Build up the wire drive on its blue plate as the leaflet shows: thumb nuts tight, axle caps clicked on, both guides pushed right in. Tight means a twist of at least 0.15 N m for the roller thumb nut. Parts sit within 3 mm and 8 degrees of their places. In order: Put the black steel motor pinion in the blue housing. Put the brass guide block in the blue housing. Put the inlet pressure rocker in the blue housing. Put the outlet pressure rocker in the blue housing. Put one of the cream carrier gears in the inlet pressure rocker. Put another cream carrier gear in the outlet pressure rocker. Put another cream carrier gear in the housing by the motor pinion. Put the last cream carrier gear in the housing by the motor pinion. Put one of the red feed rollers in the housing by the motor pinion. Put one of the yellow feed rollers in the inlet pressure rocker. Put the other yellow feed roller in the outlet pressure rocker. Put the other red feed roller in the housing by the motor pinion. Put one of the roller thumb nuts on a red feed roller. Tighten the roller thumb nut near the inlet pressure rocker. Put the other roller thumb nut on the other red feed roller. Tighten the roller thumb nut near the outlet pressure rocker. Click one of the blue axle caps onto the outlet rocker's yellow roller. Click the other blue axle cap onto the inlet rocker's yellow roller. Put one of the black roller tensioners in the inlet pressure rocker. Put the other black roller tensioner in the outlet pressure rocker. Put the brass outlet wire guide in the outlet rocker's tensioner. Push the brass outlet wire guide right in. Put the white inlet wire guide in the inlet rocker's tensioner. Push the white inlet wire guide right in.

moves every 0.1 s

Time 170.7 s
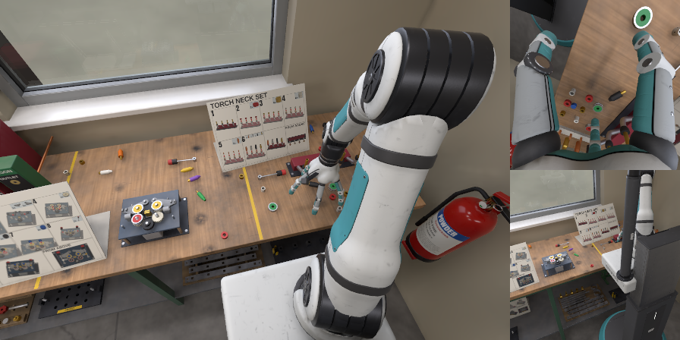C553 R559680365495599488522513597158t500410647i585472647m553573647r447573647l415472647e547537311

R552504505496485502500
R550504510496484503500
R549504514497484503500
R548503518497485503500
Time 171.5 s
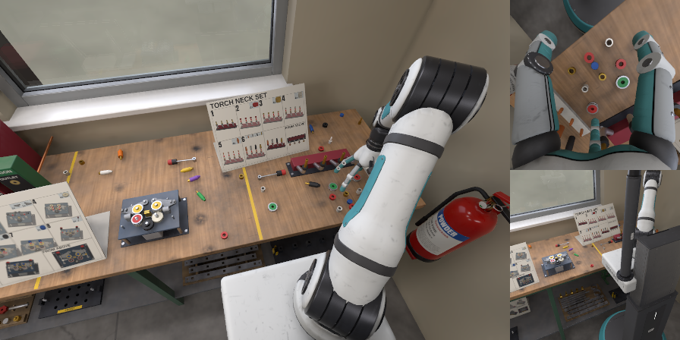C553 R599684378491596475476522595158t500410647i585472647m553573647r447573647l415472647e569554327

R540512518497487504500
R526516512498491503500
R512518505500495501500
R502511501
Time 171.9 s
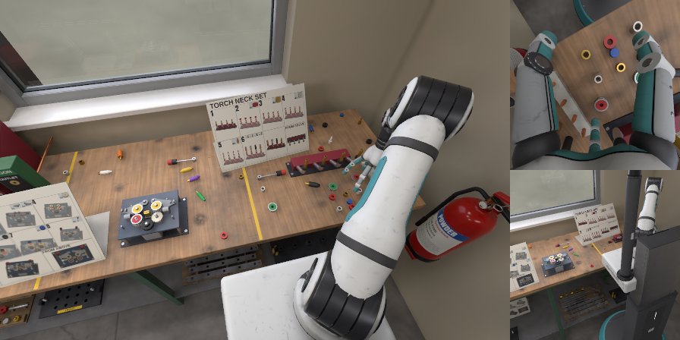C553 R611691384490595470461524589158t500410647i585472647m553573647r447573647l415472647e576567334

hold
R499499499500499500500
hold
hold
hold
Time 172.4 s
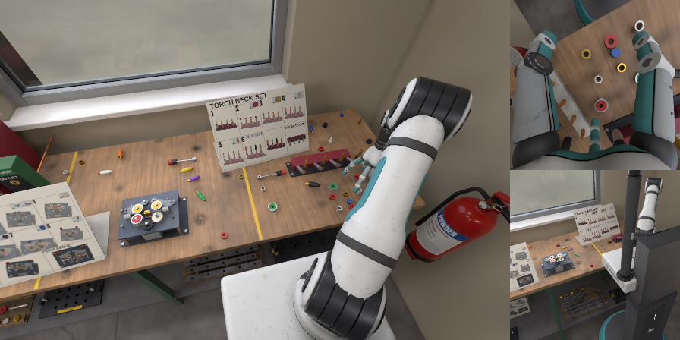C553 R611692384490595470461524589158t500410647i585472647m553573647r447573647l415472647e577567335

hold
R498499498
hold
hold
hold
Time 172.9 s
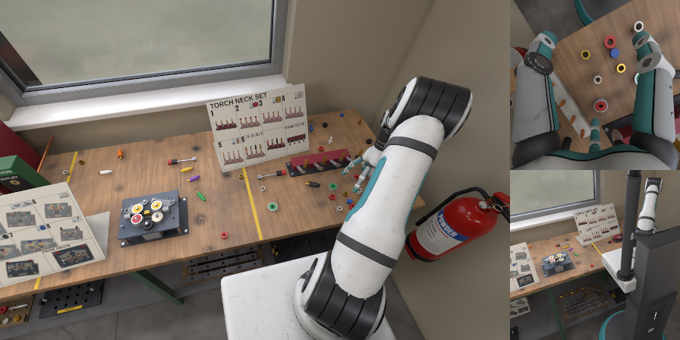C553 R611692384491595470461524589158t500410647i585472647m553573647r447573647l415472647e576567335

R498509501502503498500
R497519503503505497500
R497521502
R499517501501502499500
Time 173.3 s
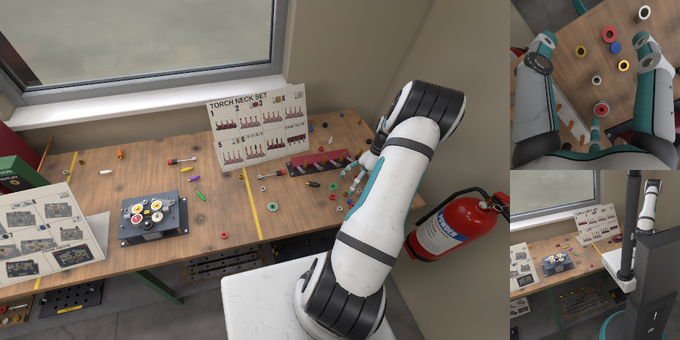C553 R610698385492596473465523591158t500410647i585472647m553573647r447573647l415472647e577570337

R499509500
R499502498
R495499494
R492498492
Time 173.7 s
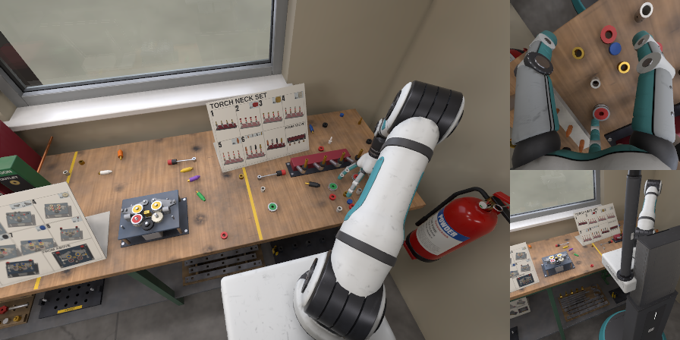C553 R609701384492596473467522592158t500410647i585472647m553573647r447573647l415472647e577571337

R490498491
R490499490
R490499489
R490499489
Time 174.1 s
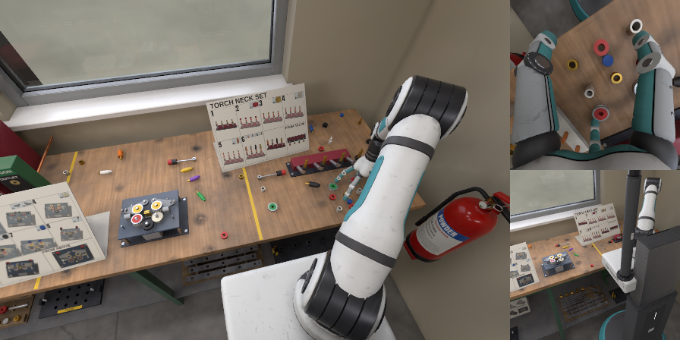C553 R604701380492596474467522592158t500410647i585472647m553573647r447573647l415472647e575567335

R490499490
R491499491
R494499494
hold
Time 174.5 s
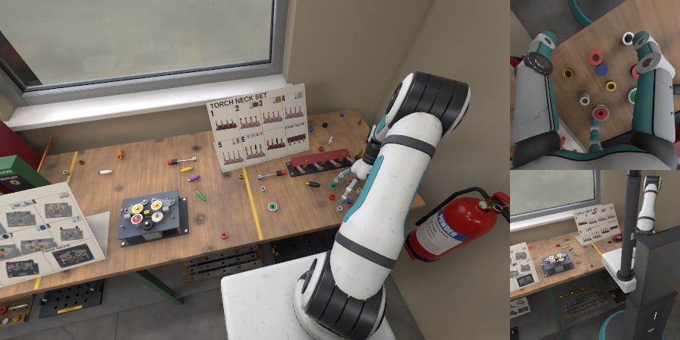C553 R602701377492596474467522592158t500410647i585472647m553573647r447573647l415472647e574564334

hold
hold
R501486500
R501474501t500502500i499500500m499499500r501498500l501501500
R501473500502502499500t500506500i495502500m497496500r503496500l505502500
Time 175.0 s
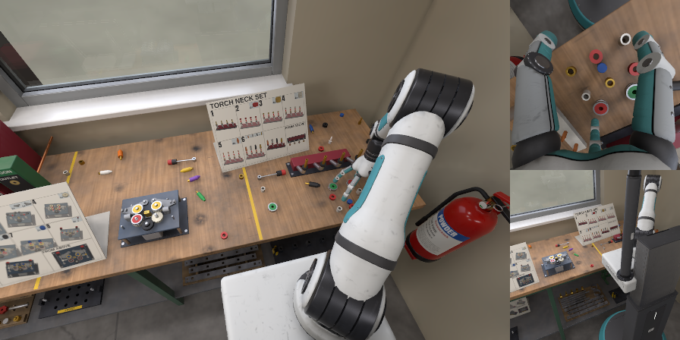C553 R602695378492596474467522592158t500411647i585472647m553572647r447572647l415472647e573562332

R500478499503504498500t500509500i492503500m495493500r505493500l508502500
R500480499503505498500t500510500i491503500m494492500r506492500l509503500
R499481499502505498500t500509500i491503499m494492499r506492500l509503499
R499480499503505498500t500507500i490503499m494492499r506492499l510503499
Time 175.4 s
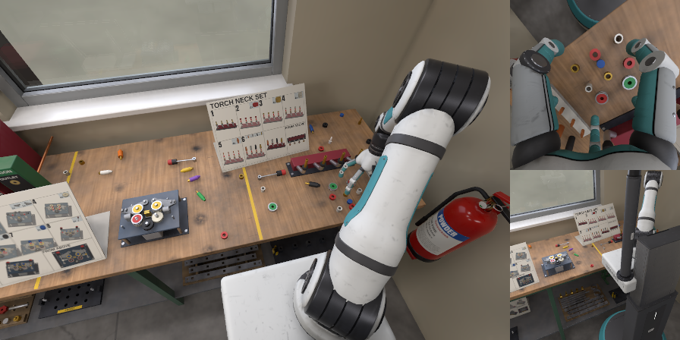C553 R602687378493597478474519594139t500423647i574476647m545563647r454563647l426476647e570555327

R499480499504506498500t500505500i490503500m494492500r506492500l510503500
R500478500505508497500t500505500i490503500m494492500r506491500l510503500
R500478500505509496500t500506500i490503500m494491500r507491500l510503500
R500477500505509497500t500507500i489504500m494491500r507491500l511504500
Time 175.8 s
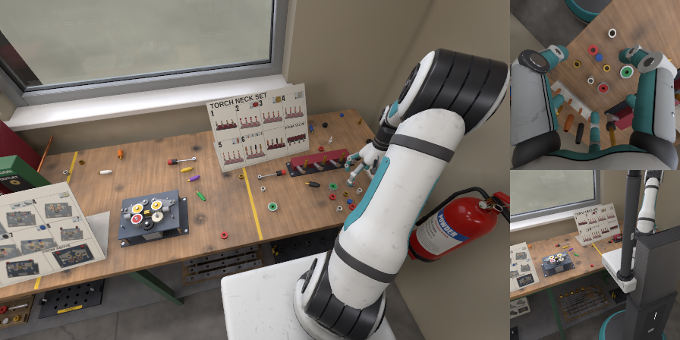C553 R602679378495599485484514598120t500429647i563479647m539554647r461554647l437479647e567548321

R500479501505510497500t500508500i489504500m493491500r507491500l511504500
R500483505506510497500t500509500i489504500m493491500r507491500l511504500
R500488509506509498500t500509500i489503500m493491500r507491500l511503500
R500491512505509498500t500508500i489503500m493491500r507490500l511503500
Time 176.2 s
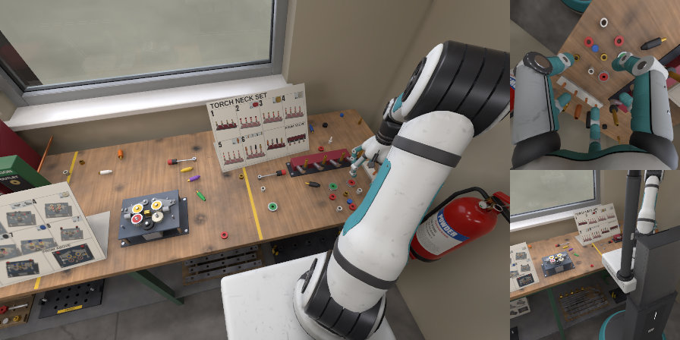C553 R602671381498600494499506600095t500439647i550484647m531543647r469543647l450484647e564544316

R501492512505509498500t500508500i489503500m493490500r507490500l511504500
R501496511506508498500t500509500i489504500m493490500r507490500l511504500
R500501509505507499500t500511500i489504500m493490500r507491500l511504500
R500509508504505499500t500511500i495502500m497495500r503495500l505502500
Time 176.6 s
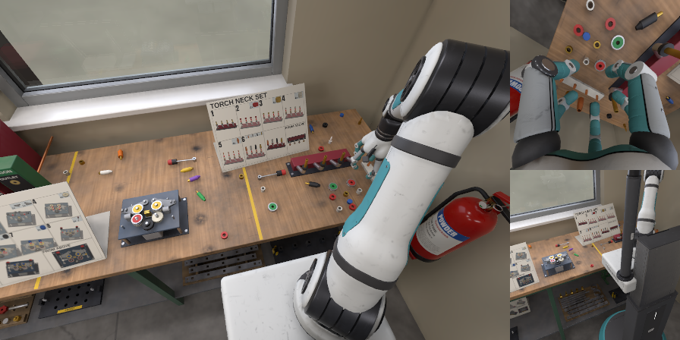C553 R603669387501600502513498599066t500452647i536488647m522530647r478530647l464489647e563543316

R500514508503504499500t500511500i495502500m497495500r503495500l505502500
R500516508503504500500t500511500i496501500m498497500l504501500
R500516508503504500500t500506500
R501517505t500506500
